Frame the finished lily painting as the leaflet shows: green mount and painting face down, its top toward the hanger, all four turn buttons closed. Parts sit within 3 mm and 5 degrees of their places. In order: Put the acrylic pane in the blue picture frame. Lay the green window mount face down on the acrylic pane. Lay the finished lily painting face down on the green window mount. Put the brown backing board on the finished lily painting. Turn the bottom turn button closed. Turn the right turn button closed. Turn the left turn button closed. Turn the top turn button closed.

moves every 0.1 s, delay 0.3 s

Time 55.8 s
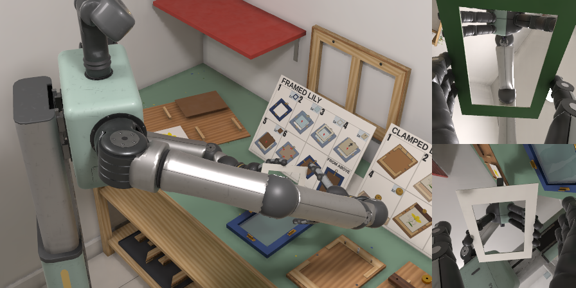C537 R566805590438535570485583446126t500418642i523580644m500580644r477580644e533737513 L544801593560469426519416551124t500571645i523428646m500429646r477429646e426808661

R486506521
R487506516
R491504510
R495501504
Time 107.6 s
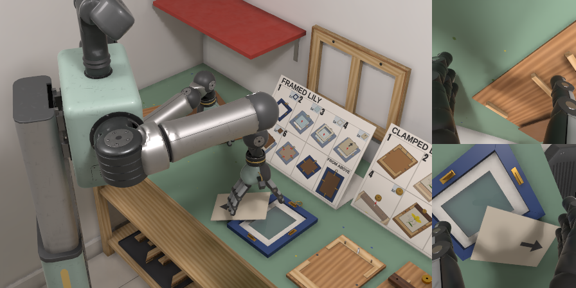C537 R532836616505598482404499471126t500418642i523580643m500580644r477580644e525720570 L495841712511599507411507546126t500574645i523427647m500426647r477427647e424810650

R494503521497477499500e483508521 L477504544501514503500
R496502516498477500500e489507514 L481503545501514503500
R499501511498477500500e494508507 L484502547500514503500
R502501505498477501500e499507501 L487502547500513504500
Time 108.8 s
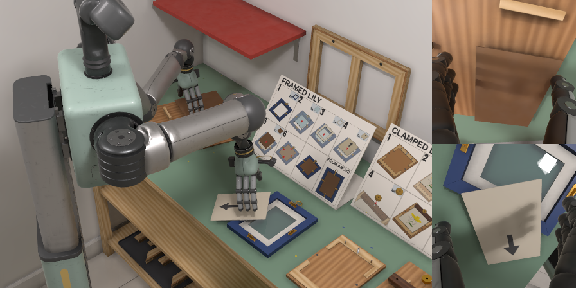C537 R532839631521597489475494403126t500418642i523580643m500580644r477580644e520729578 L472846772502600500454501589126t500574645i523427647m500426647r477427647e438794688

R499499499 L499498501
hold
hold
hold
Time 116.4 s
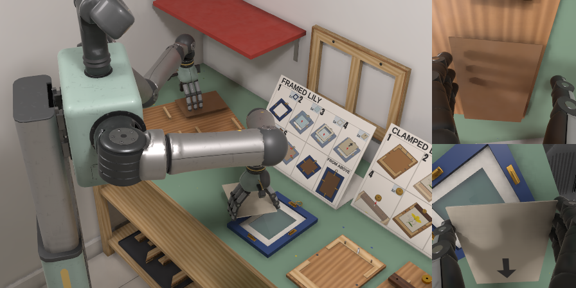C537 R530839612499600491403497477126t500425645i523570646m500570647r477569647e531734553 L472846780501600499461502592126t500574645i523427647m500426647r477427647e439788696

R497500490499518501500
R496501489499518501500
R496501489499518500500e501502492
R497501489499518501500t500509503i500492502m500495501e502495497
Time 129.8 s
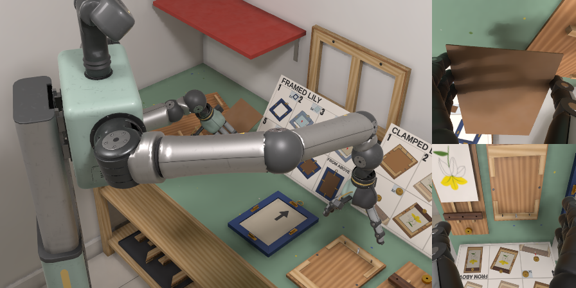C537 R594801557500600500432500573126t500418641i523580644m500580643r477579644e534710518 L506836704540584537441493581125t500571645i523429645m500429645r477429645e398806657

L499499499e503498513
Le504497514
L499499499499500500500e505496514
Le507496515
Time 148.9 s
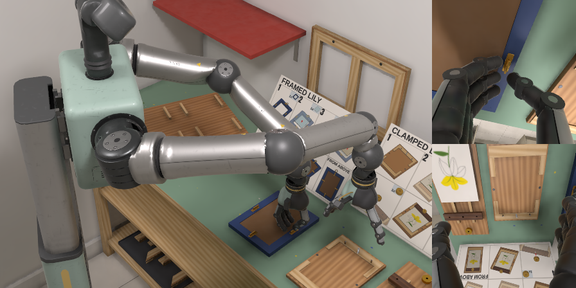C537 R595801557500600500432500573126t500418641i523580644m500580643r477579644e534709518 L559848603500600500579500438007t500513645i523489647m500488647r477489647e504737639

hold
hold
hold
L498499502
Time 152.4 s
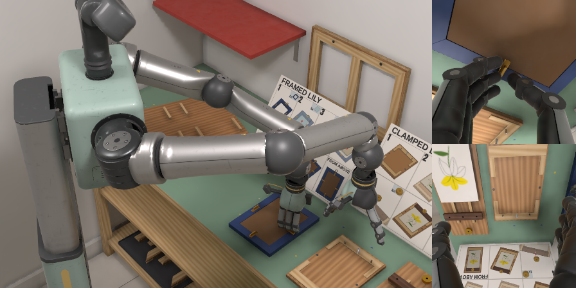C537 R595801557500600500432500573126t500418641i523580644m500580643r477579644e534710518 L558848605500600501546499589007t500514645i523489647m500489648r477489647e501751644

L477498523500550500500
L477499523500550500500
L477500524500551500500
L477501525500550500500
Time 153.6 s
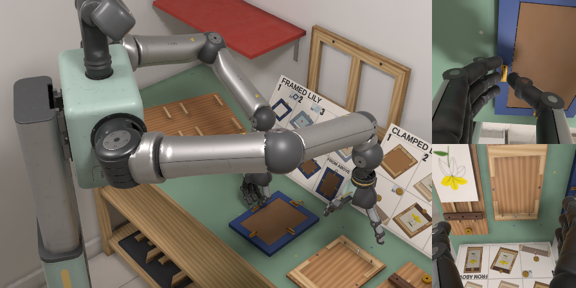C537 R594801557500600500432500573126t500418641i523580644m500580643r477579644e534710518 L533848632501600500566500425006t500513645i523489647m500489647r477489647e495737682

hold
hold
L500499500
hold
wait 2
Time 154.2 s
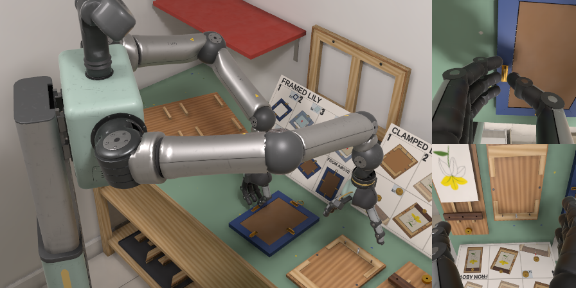C537 R594801557500600500432500573126t500418641i523580644m500580643r477579644e534710518 L533848632500600500566500425006t500513645i523489647m500489647r477489647e495737682

L498499498500500501500
L497500496500499501500
L497505497500497501500
L497510499500494500500
L498509500500486500500
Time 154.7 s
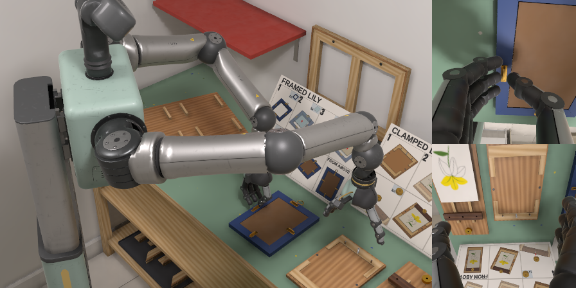C537 R594801557500600500432500573126t500418641i523580644m500580643r477579644e534710518 L533848631500600500566500425006t500513645i523489647m500489647r477489647e495737682

L499505501500476500500
L499501500500462500500
L498500500501450500500e496512501
L499499500501446500500
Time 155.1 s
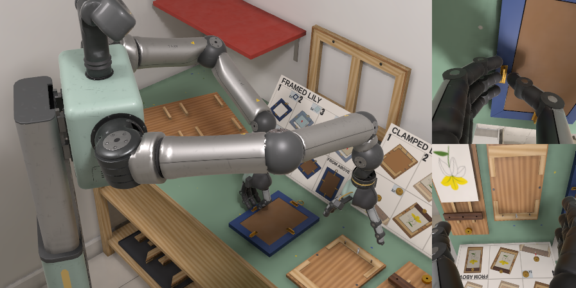C537 R594801557500600500432500573126t500418641i523580644m500580643r477579644e534710518 L532852630499600500575501433006t500513645i523489647m500489647r477489647e495741681

L501499499501446499500
L501499499500445500500
L501499499500445500500
L501500499501444500500m500502499e499508496
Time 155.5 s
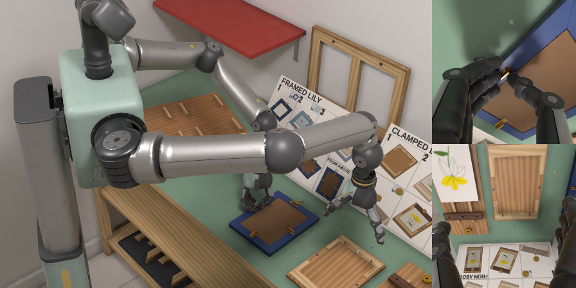C537 R594801557500600500432500573126t500418641i523580644m500580643r477579644e534709518 L532852630499600501600501496007t500513645i523489647m500488647r477489647e493746682

L501500500501444500500e502502495
L502499501501445500500m500503499e502498497
L501499501500449500500m500503499e501500498
L500499501500467499500
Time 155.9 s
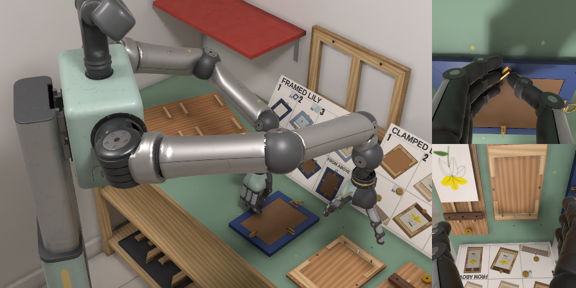C537 R594801557500600500432500573126t500418641i523580644m500580643r477579644e534710518 L533852630500600501570500572007t500513645i523489647m500488647r477489647e491751682

L499499501500491500500
L499497500500512500500m500501500
L498495500500525500500
L498491500500524500500
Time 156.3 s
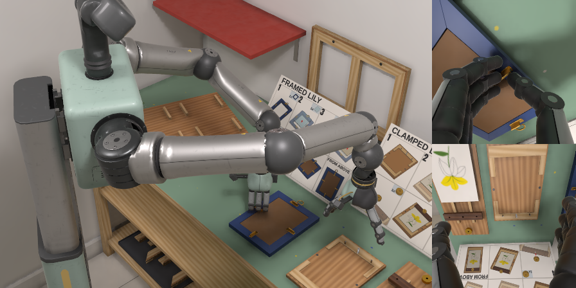C537 R594801557500600500432500573126t500418641i523580644m500580643r477579644e534709518 L534852630500600501508499600006t500513645i523489647m500489646r477489647e491751681

L500489500500518500500m500499500
L510490501500513500500
L521494503500511500500
L531497504500513500500
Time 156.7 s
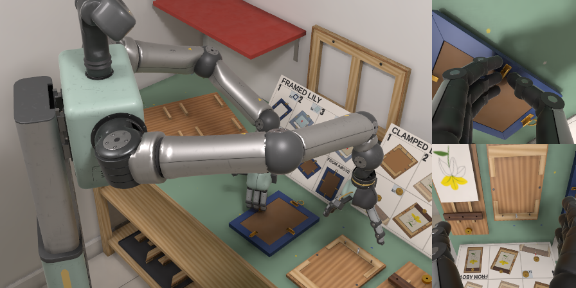C537 R595801557500600500432500573126t500418641i523580644m500580643r477579644e534710518 L534850630500600501533499594005t500513645i523489647m500490646r477489647e492749682

L538497505499516500500
L541498505499517499500
L540501505500516499500
L534502505500514499500
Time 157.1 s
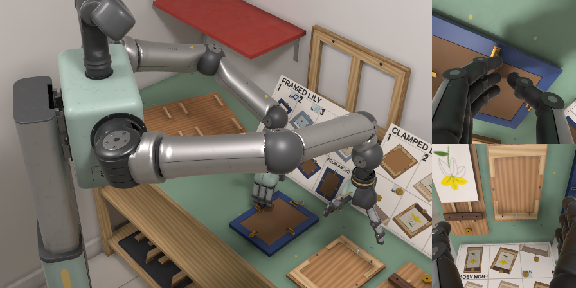C537 R594801557500600500432500573126t500418641i523580644m500580643r477579644e534709518 L543848631500600501552499586006t500513645i523489647m500489646r477489647e495745677

L525501504500511499500
L514500503500507499500
hold
hold
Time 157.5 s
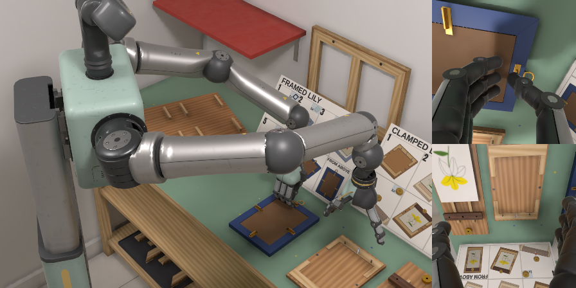C537 R595801557500600500432500573126t500418641i523580644m500580643r477579644e534709518 L560848634499600501571500571007t500513645i523489647m500489646r477489647e501743663

hold
hold
hold
hold
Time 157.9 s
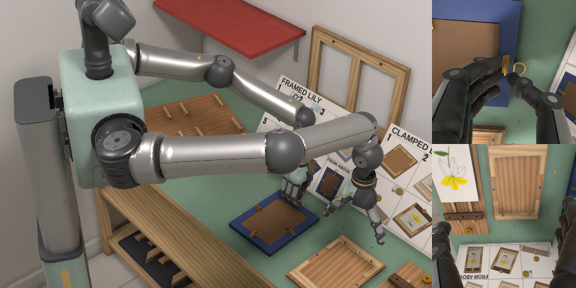C537 R594801557500600500432500573126t500418641i523580644m500580643r477579644e534709518 L564848634500600501575500566007t500513645i523489647m500489646r477489647e502744657

L497499500
hold
L497499501
hold
hold
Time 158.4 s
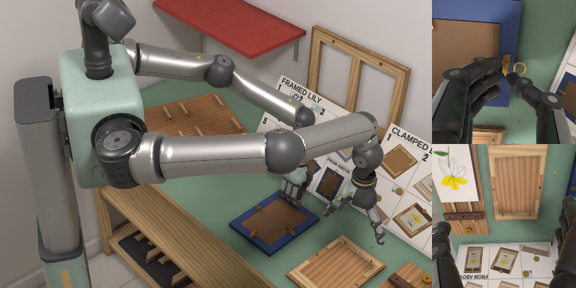C537 R595801557500600500432500573126t500418641i523580644m500580643r477579644e534709518 L564848634500600501575500566007t500513645i523489647m500489646r477489647e502744658

L498499503
L499500504501499501500
L499504503501498501500
L498509501500495500500
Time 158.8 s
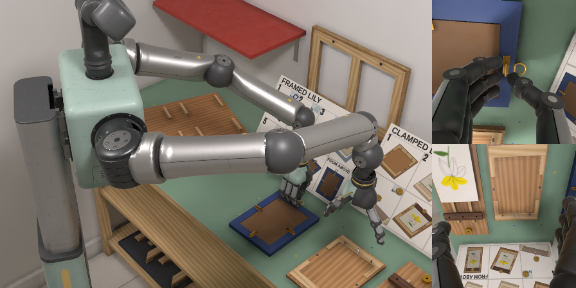C537 R594801557500600500432500573126t500418641i523580644m500580643r477579644e534709518 L564848634500600501575500566007t500513645i523489647m500489646r477489647e502744658

L498508501500486499500
L498504501500475499500
L497502501500461500500
L497500501500451500500
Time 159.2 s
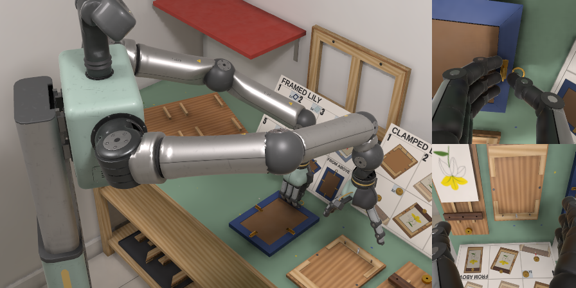C537 R595801557500600500432500573126t500418641i523580644m500580643r477579644e534709518 L564851635499600501570500571007t500513645i523489647m500489646r477489647e502745655

L497499500500446500500
L497499500500445500500
L496499499500445500500m500501501
L497499499501445500500
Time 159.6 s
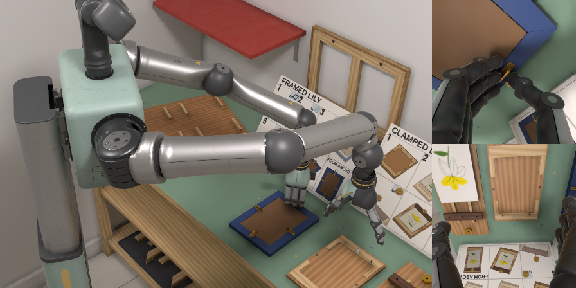C537 R594801557500600500432500573126t500418641i523580644m500580643r477579644e534709518 L564852635500600501515499599007t500513645i523489647m500488646r477489647e501749655

L497499499501445500500t500499499m500502500
L497500499500445500500m500503499
L498500499500445500500
L498500499500449500500m500502498
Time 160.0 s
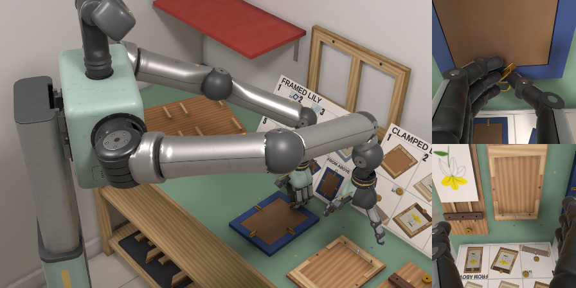C537 R594801557500600500432500573126t500418641i523580644m500580643r477579644e534709518 L564852635500600502436499577007t500513645i523489647m500489647r477489647e500753654

L497500500500469500500t500499500
L497499500500492500500m500500499
L497497500500512500500
L497494501500524500500
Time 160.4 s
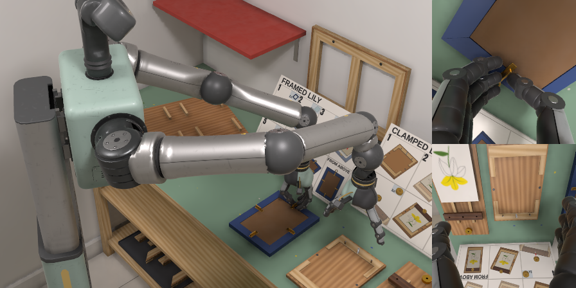C537 R595801557500600500432500573126t500418641i523580644m500580643r477579644e534709518 L565852634500600501401499510006t500513645i523489647m500489646r477489647e499755653

L497490501500524500500t500501500m500500501e502490503
L497488501499517500500t500501500
L497491501499508500500
L497496501500502500500
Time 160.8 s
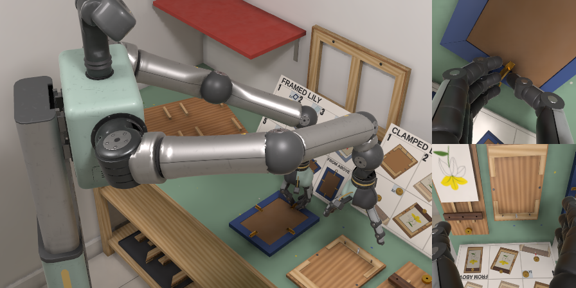C537 R595801557500600500432500573126t500418641i523580644m500580643r477579644e534709518 L565851634499600502405499530006t500512645i523489647m500489646r477489647e499755653

hold
hold
L498494500t500502500i500498500m500498500r500498500
L498489499t500505500i500494500m500495500r500494500
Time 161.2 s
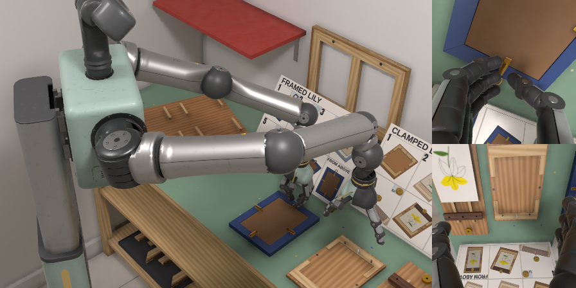C537 R594801557500600500432500573126t500418641i523580644m500580643r477579644e534709518 L564848634499600501408499540007t500513645i523489647m500488647r477489647e499752656

L497487497499500498500t500508500i500491500m500492500r500491500
L494487493497500496500t500510500i500489500m500490500r500489500
L489490483495500493500t500512500i500489500m500489500r500489500
L485491473493500490500t500512500i500489500m500488500r500488500
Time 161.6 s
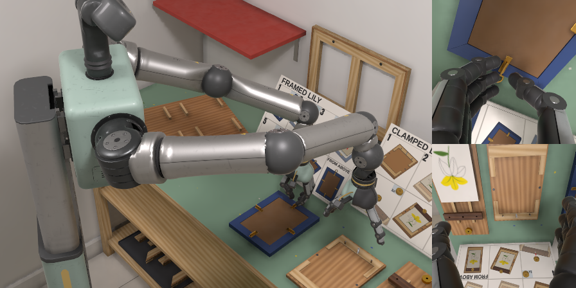C537 R595801557500600500432500573126t500418641i523580644m500580643r477579644e534709518 L565846634500600501408499540013t500516645i523486647m500486647r477486647e499752657

L479488468493501492500t500513500i500488500m500488500r500488500e489506526
L475483467495501495500t500513500i500488500m500488500r500488500e498490517
L473478468497501499500t500513500i500488500m500488500r500489500e506478507
L471475471500501503500t500512500i500488500m500488500r500489500e511471497
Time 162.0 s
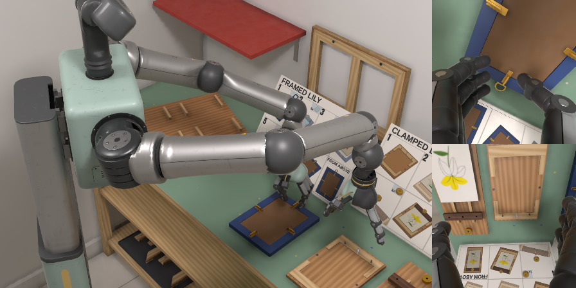C537 R594801557500600500432500573126t500418641i523580644m500580643r477579644e534709518 L560842624512599493409513540038t500529645i523473647m500472647r477472647e494756670

L471472475503500505500t500512500i500488500m500488500r500488500e517463486
L473471479505500507500t500512500i500488500m500488500r500488500e518459479
L476472484506500508500t500513500i500489500m500489500r500488500e515459477
L480476489506499507500t500513500i500489500m500489500r500488500e513465475
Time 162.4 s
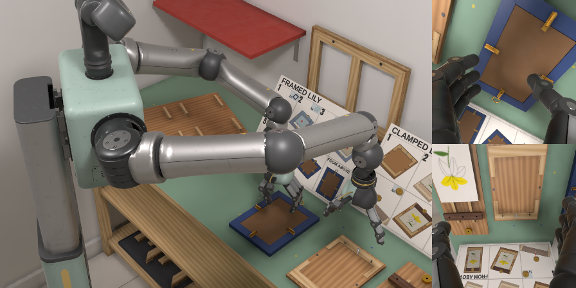C537 R594801557500600500432500573126t500418641i523580644m500580643r477579644e534709518 L548832611512599491410515541067t500543645i523458647m500458647r477459647e496748674

L487482493505499506500t500514500i500489500m500489500r500489500e508475479
L492488496503500504500t500512499i500488499m500488499r500489499e505484485
L496494499501500502500t500513499i500489499m500488499r500489499
Lt500512500i500489500m500489500r500491500
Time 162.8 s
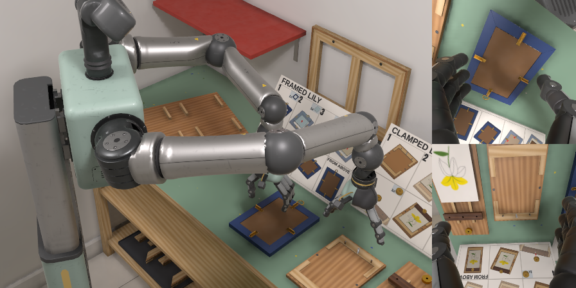C537 R594801557500600500432500573126t500418641i523580644m500580643r477579644e534710518 L539821604502600499409502541095t500557645i523444647m500444647r477444647e502731666

Lt500512499i500489499m500490499r500490499
Lt500512497i500489497m500490497r500489497
Lt500508497m500493497r500491497
hold
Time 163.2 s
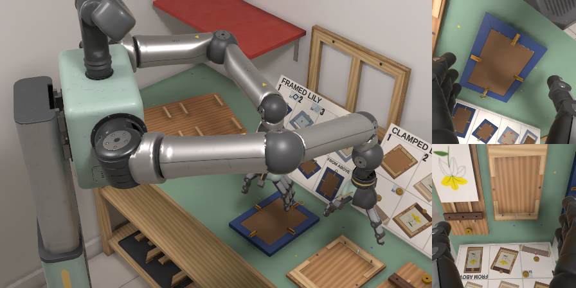C537 R595801557500600500432500573126t500418641i523580644m500580643r477579644e534709518 L538819604500600501408499540122t500570645i523431647m500431647r477432647e503726663

hold
Li500499499
Lt500501499
hold
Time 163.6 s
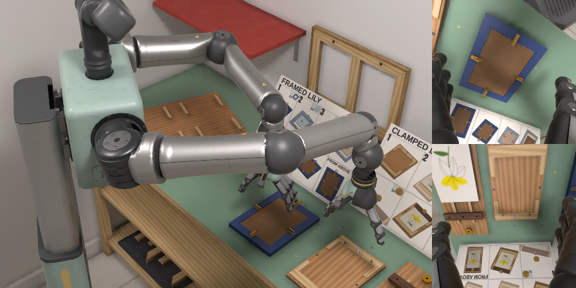C537 R594801557500600500432500573126t500418641i523580644m500580643r477579644e534709518 L538819604499600501409499540126t500581642i523421644m500421644r477420644e503726663

hold
hold
hold
hold
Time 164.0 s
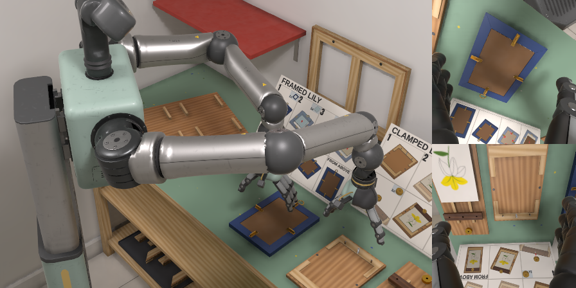C537 R594801557500600500432500573126t500418641i523580644m500580643r477579644e534709518 L538819604499600501409499540126t500581642i523420643m500421644r477420644e503726663

hold
hold
hold
hold
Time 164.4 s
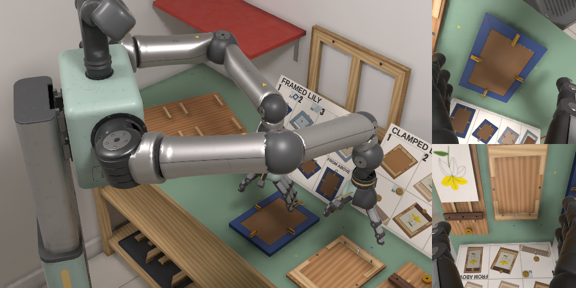C537 R594801557500600500432500573126t500418641i523580644m500580643r477579644e534709518 L538819604499600501409499540126t500581641i523420643m500421644r477420644e503726663

done
